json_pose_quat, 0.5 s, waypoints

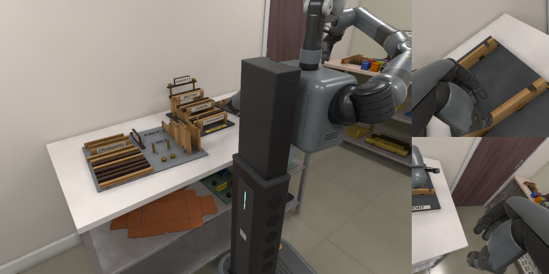R 441 303 415, -4 4 -100, 59 81 1, 29, tips 17 24 124, 26 70 125, 6 70 125, -15 70 121. L 348 719 108, 11 -4 -99, 16 -99 6, 21, tips 17 -28 123, 25 -66 125, 6 -66 124, -14 -66 121. Base. Camera -624 -659 728, 36 80 -48, 90 -42 -3
{"right": {"position": [0.441, 0.303, 0.415], "rotation": [0.027, -0.310, -0.950, -0.014], "gripper": 0.029, "thumb": [0.017, 0.024, 0.124], "index": [0.026, 0.070, 0.125], "middle": [0.006, 0.070, 0.125], "ring": [-0.015, 0.070, 0.121]}, "left": {"position": [0.348, 0.719, 0.108], "rotation": [0.025, 0.995, 0.081, 0.054], "gripper": 0.021, "thumb": [0.017, -0.028, 0.123], "index": [0.025, -0.066, 0.125], "middle": [0.006, -0.066, 0.124], "ring": [-0.014, -0.066, 0.121]}, "base": [0.000, 0.000, 0.000]}

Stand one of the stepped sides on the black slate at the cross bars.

{"right": {"position": [0.441, 0.303, 0.414], "gripper": 0.013, "thumb": [0.017, 0.033, 0.122], "index": [0.025, 0.064, 0.124], "middle": [0.006, 0.067, 0.124], "ring": [-0.015, 0.065, 0.121]}, "left": {"position": [0.345, 0.669, 0.145], "rotation": [0.020, 0.995, -0.069, 0.071], "gripper": 0.029, "thumb": [0.017, -0.024, 0.123], "index": [0.025, -0.069, 0.125], "middle": [0.006, -0.070, 0.124], "ring": [-0.014, -0.071, 0.121]}}
